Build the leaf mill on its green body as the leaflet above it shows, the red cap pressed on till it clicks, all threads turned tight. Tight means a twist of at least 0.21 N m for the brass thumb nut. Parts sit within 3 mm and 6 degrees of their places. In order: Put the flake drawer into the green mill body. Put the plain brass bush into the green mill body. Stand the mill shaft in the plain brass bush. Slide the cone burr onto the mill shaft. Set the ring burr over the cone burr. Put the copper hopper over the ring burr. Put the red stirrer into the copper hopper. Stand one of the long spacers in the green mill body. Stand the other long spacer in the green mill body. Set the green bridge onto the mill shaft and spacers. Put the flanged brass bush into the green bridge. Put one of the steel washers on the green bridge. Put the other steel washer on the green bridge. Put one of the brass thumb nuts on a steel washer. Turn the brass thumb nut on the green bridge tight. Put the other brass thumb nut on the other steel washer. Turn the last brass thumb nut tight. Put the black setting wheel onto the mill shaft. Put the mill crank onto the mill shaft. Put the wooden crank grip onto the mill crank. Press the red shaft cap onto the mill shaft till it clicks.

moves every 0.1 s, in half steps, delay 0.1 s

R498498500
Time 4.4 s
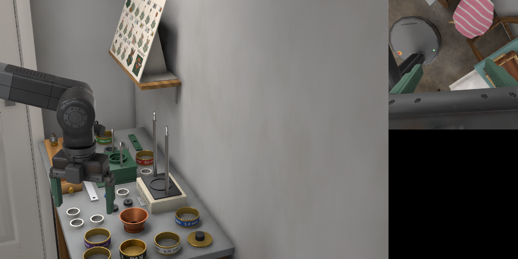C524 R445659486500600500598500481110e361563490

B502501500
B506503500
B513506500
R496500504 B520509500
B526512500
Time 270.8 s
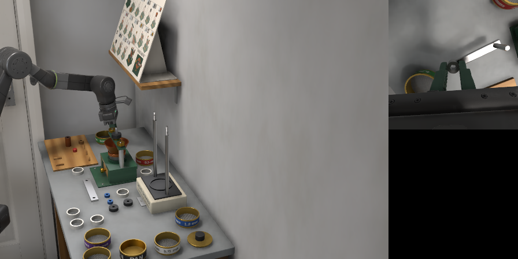C524 R420729728517598501504500400020e337633678

R449428433498496502500
R455426432
R464426429498498502500
R490432421
R515438416500500502500
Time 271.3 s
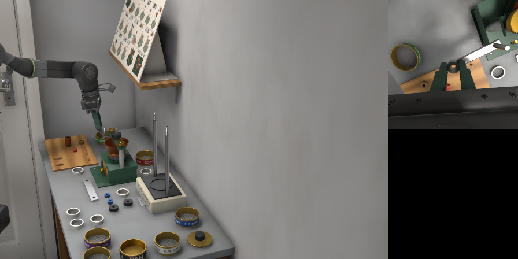C524 R408710709516599501507500400020e324622661

R534440418
R544440421498502502500
R557444426498504500500
R565448433500506498500
R568456441500508496500
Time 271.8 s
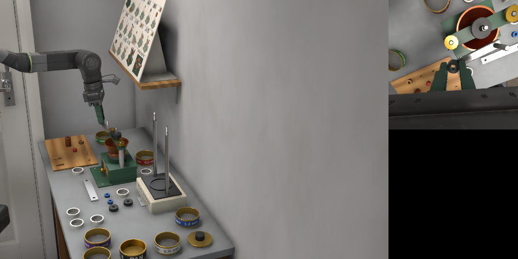C524 R421694688515599501505501400020e328622654

R563466449498508496500
R541488466498504496500
R516506484
R504506496
R500502498
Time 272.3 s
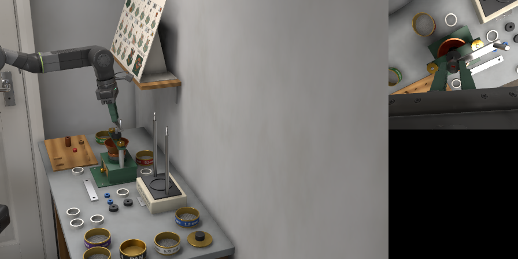C524 R432690678517599500501500400020e333624653

hold
hold
R496504500
R496514500
R496520498
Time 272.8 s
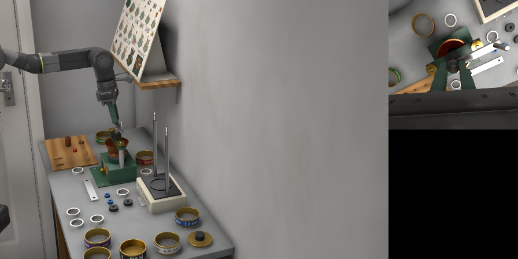C524 R432691678517598500501500400020e333624653

R498522498
R498518500
R498514500
R498510500
R498506498
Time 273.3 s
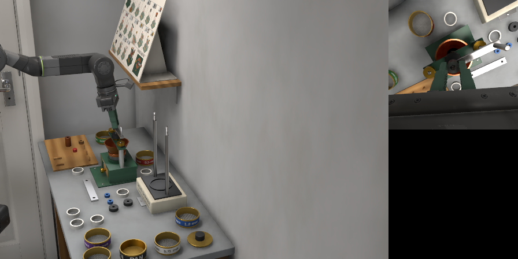C524 R432697678517598500501500400020e334624654

hold
hold
R498504500
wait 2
R498500500
R498496500
R498500500
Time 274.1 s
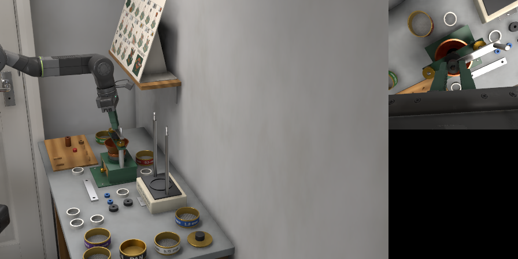C524 R432697678517598500501500400020e334624654

R498502500
R498502500
hold
hold
hold
R498506498
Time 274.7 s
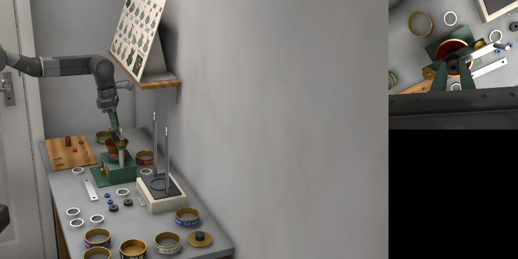C524 R432698678517598500501500400020e334624654

R498514500
R498514500
R498510498
R498504498
hold
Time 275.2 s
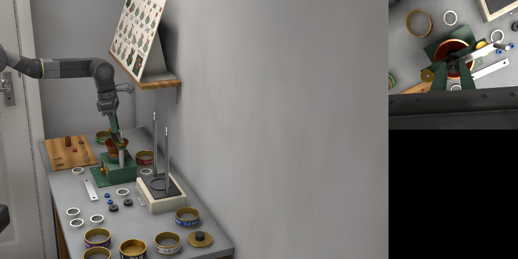C524 R432701678517598500501500400020e335624654

hold
R498498500500502500518
hold
hold
hold
hold
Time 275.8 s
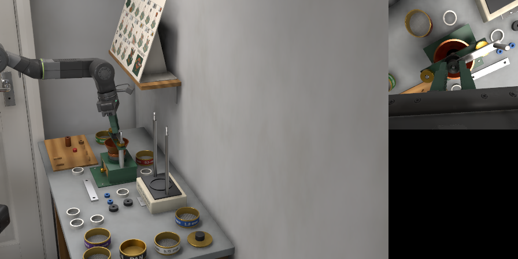C524 R432701678517599500500500400036e335625654

hold
R498492500
R498480500
R487468507500496500500
R470458523500490500500
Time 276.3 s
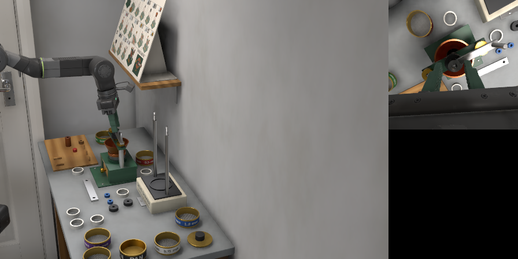C524 R432697679517599500501500400038e334624654

R452472541500486500500
R437510555500482500500
R428536562500478500500
R426542564500476500500
R426542564502478500500
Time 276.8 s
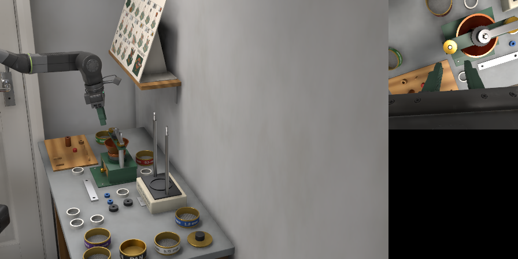C524 R415700694517598503519499402038e323621655

R426544564502478500500
R426544564500478500500
R426544564500478502500
R428542564502478502500
R428542562502476500500
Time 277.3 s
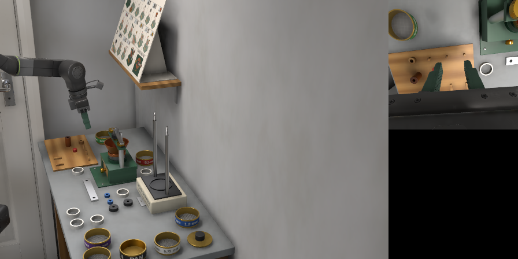C524 R397712710516599506538500407038e317620657

R426542562500476500500
R426544564500478500500
R430542562502480500500
R433538555502480500500
R448534542500484502500
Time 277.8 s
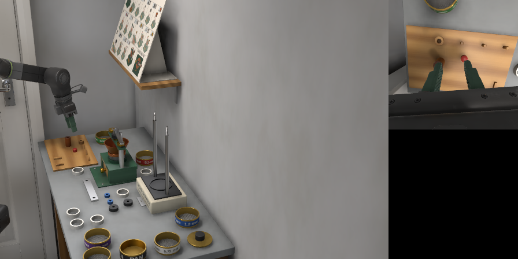C524 R376725729515598510558499419038e313621664

R472528523500492502500
R489518509
hold
hold
hold
R500498498
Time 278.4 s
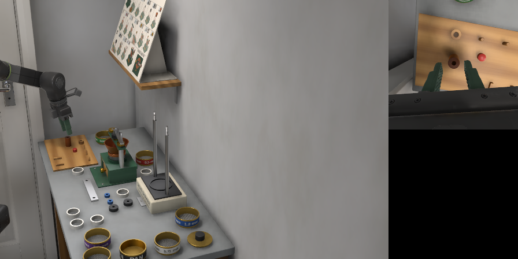C524 R372729732514599510561500421038e313622667

hold
R502498498
hold
R500500498500498500500
hold
hold
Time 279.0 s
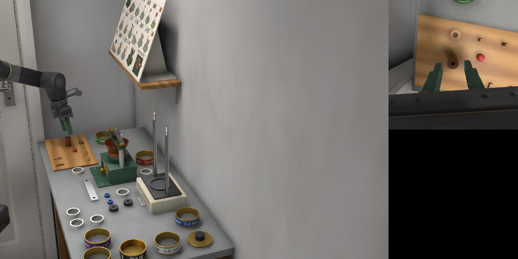C524 R372729732514599511561500421038e313622667

R498508498
R498520498
R498534500
R498540498
R498532498
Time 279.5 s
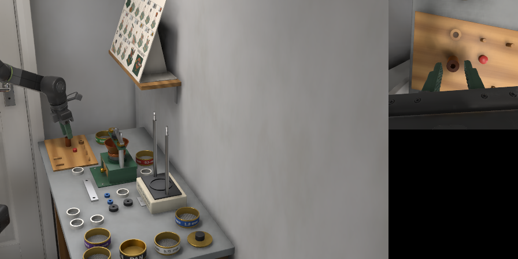C524 R372736732513599510561500421038e315623671

R498518498
R498508498
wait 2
R500500498500500500462
hold
R498498500
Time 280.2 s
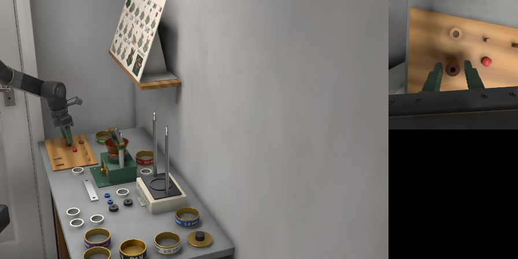C524 R372739732514599510561500421038e316624672

hold
hold
hold
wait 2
R500486498
R502470496
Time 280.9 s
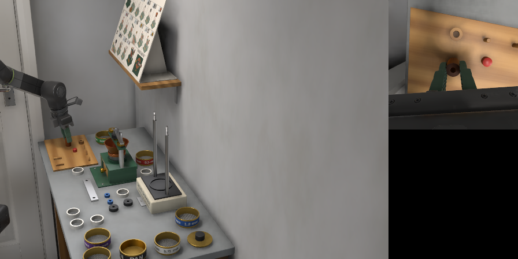C524 R372738732514599510561500421022e315623671

R516454480
R532442462
R549442447
R560448435
R563450431
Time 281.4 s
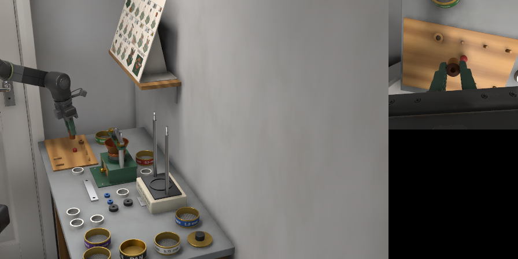C524 R381725723513599511562500421022e314621663

R563450429
R563450431
R563450431
R563450431
R563452431
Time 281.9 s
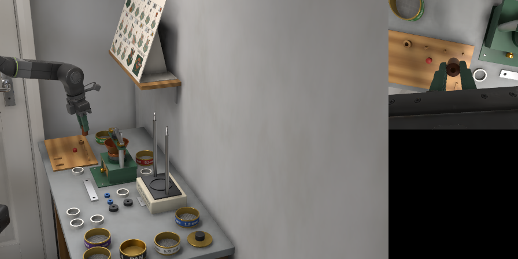C524 R399711704513599511562501421022e316619655

R561452433
R561450431
R563450431
R563452431
R563450433
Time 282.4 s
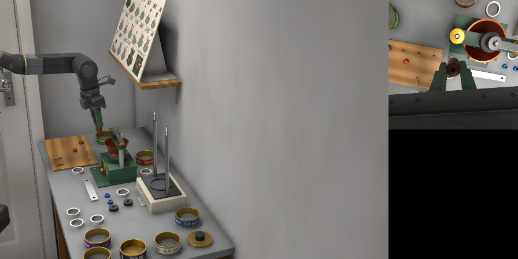C524 R418697683513599511562501421022e324620650

R561450433
R561450431
R561450433
R558454438
R550462444
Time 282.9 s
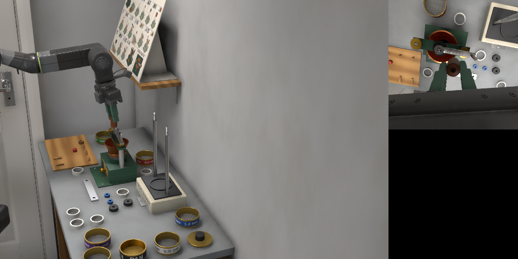C524 R436683664513599511562500421022e336624647

R532484464
R514504484
R504508496
hold
hold
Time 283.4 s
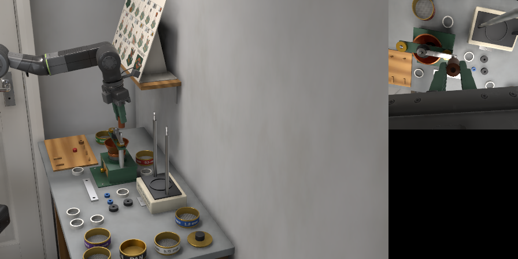C524 R441682659513599511562500421022e340626646

hold
hold
R496498500
R496498502
R496498502
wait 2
R498502498504500500500
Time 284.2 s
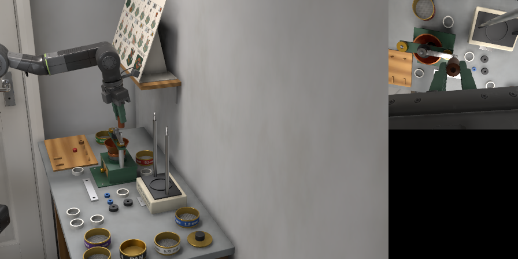C524 R440682660513599511562500421022e340626646

R498506496506500501500
R497514494506500503500
R498522498508500503500
R498522498
R498514500
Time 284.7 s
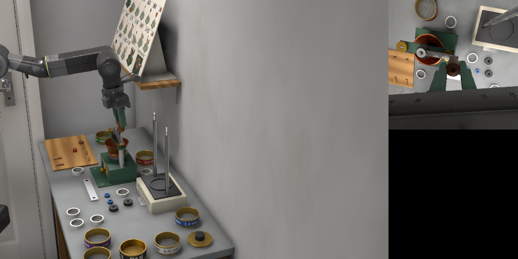C524 R440687659512598517561506421022e341626645

R498510500500500500500
R498508500
R498504500
hold
hold
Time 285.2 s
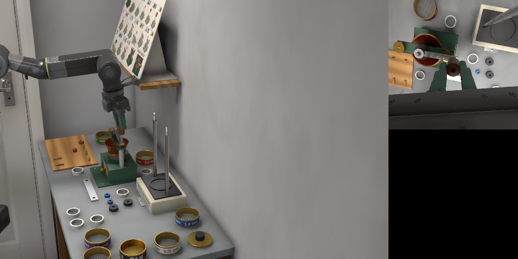C524 R440689659512598517561506421022e341626645

hold
R498508500
R498518502
R496528502
R496534502
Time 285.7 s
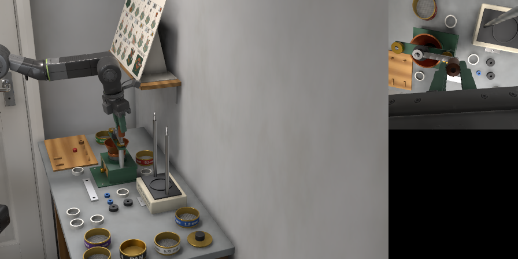C524 R440693659511598517561506421022e341626645

R498526502
R498516502
hold
hold
hold
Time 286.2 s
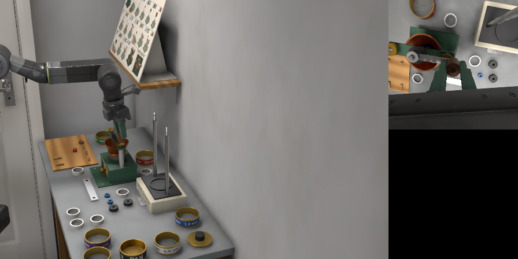C524 R440697660512598517561506421022e341626645

R496500500500500500521
hold
R498498500
hold
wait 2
R498492500
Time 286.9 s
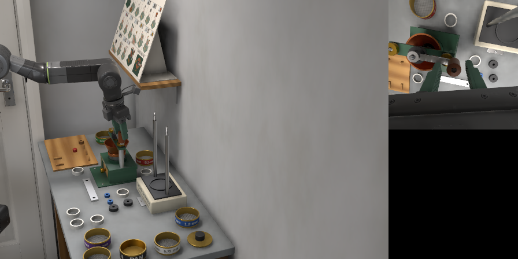C524 R440697660511598517561506421043e341626645

R498480500
R492460505
R485438512
R469454529
R449500552500500498500
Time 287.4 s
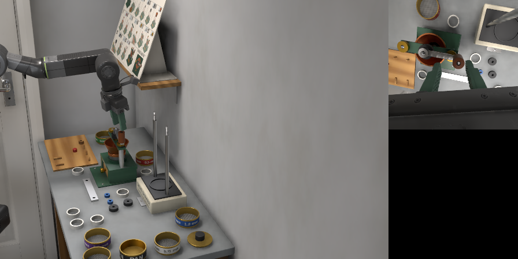C524 R437687663512598517561506421043e337624646

R436536565500500496500
R433550567
R434554565500500498500
R436554563500500498500
R434552563502500496500
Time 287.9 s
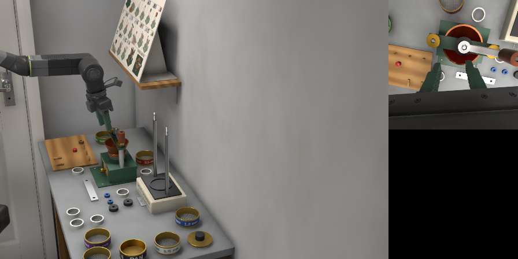C524 R420700681514598516561504421043e324620649

R434554565
R436554565500500498500
R436554565500500498500
R434552563500500496500
R434552563
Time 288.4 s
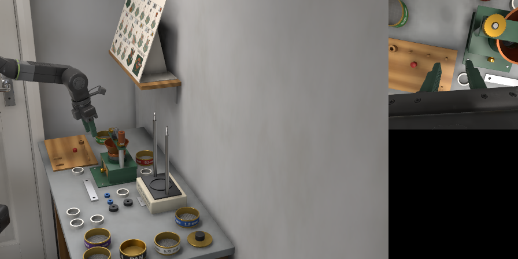C524 R404714697517597516561502421043e318619651

R436554563502500498500
R436554563502500498500
R438552561
R442550558500500498500
R454542545
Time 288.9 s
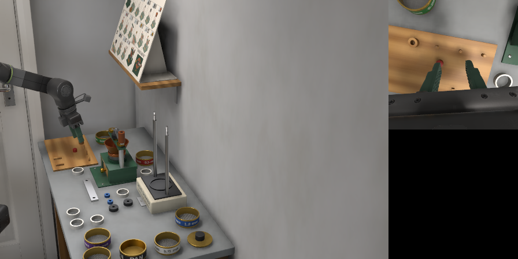C524 R385730716520597515561500421043e315620660

R474530523502500498500
R491518507
R496506502
hold
hold
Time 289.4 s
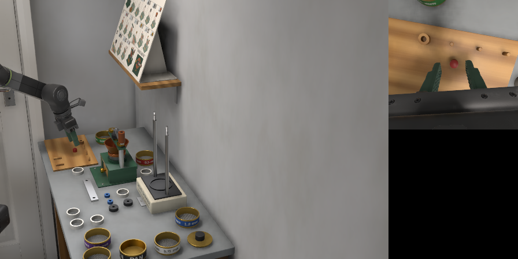C524 R382735720521597516561500421043e315621663

hold
R500498498
hold
R502498498
hold
R500500498
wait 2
R498508498500500500490
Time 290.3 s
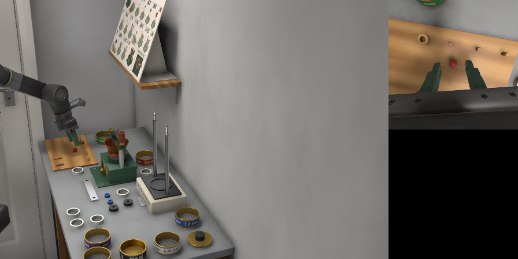C524 R382735719521597516561500421043e315621663

R498518498
R498528500
R498534500
R498528498
R498516498
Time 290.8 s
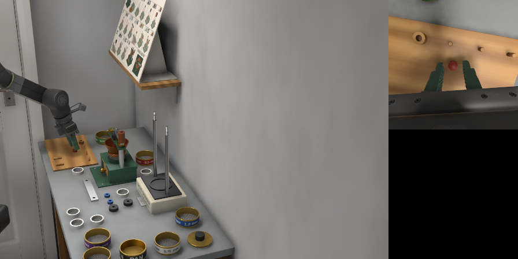C524 R382742719521597516561500421033e318623667

hold
R500502500
hold
hold
R498498498500500500468
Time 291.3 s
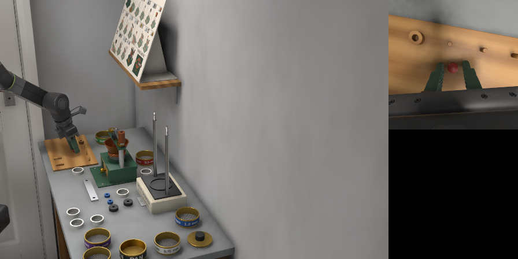C524 R382743719520597516561500421033e319623667

hold
hold
hold
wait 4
R498486498
R502474496
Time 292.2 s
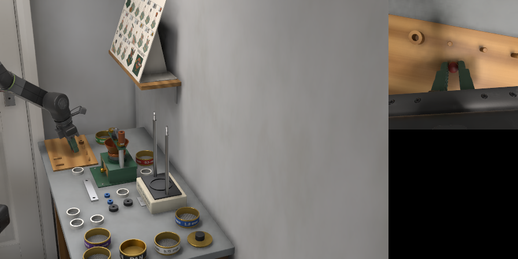C524 R382743719520597516561500421017e318623667

R518462484
R537454468
R552444458
R558440454
R557440450
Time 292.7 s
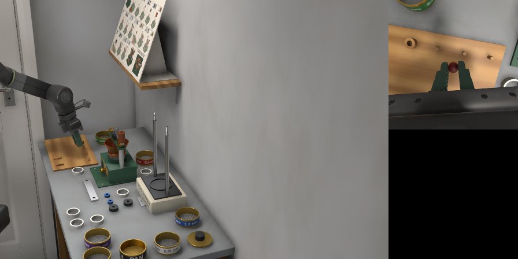C524 R389733713520597516561500421017e317621660

R557440450
R559440452
R559438452
R559438452
R557440452
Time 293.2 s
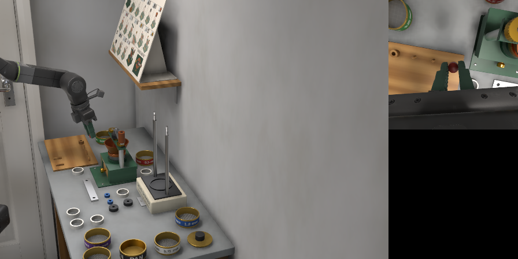C524 R408714698520597516561500421017e320619652

R557440450
R557440452
R557440452
R557440452
R554444456
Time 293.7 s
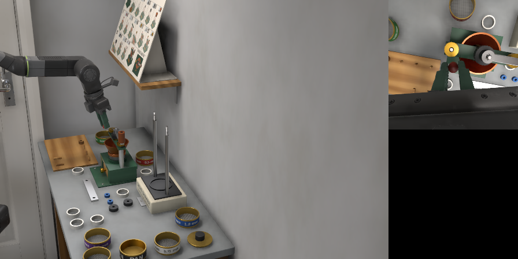C524 R423699686520597516561500421017e325620650

R544454463
R526480477
R511502489
R502508498
hold
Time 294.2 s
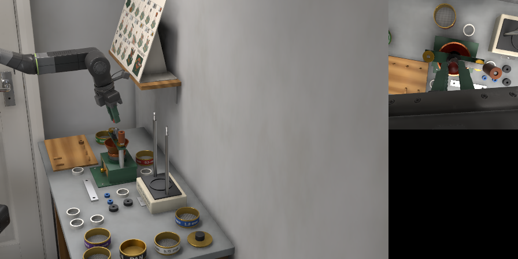C524 R433691678520597516561500421017e331622649

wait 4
R496498500
hold
hold
R498500500
hold
R498500500
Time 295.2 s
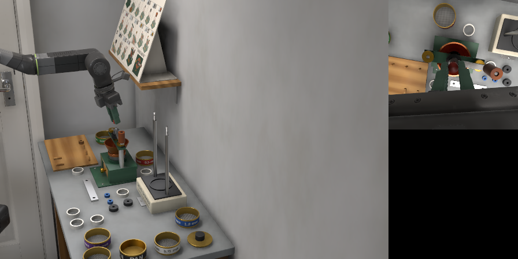C524 R433692678520597516561500421017e331622649

R498506500
R496514500
R496518500
R498518498
R498514498
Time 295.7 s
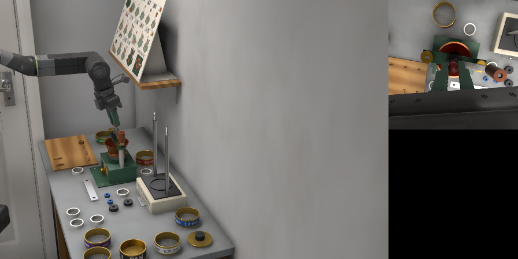C524 R432695678520597516561500421017e331622650

R498508500
R498502500
hold
hold
R498504500
R498508500
